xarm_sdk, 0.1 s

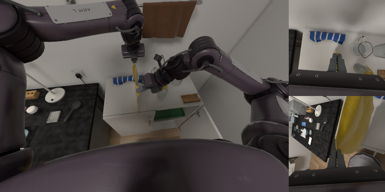R 399 -18 663, 15 66 -74, 34 -73 -59, 2. L 622 -6 665, 41 0 -91, 2 -100 1, 2. Base. Camera 126 -10 1040, 53 -6 -84, -11 -99 0
right.set_servo_cartesian([399.4, -17.8, 663.1, -141.4, -19.4, 9.8])
right.set_gripper_position(15)
left.set_servo_cartesian([622.0, -6.3, 665.4, 179.6, -24.2, 1.2])
left.set_gripper_position(15)
base.move(0.0, 0.0, 0.0)

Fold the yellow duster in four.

right.set_servo_cartesian([399.6, -17.3, 662.8, -141.4, -19.4, 9.9])
right.set_gripper_position(2)
left.set_servo_cartesian([621.9, -4.3, 664.6, 179.5, -24.2, 1.2])
left.set_gripper_position(0)
base.move(0.1, 0.0, 0.0)
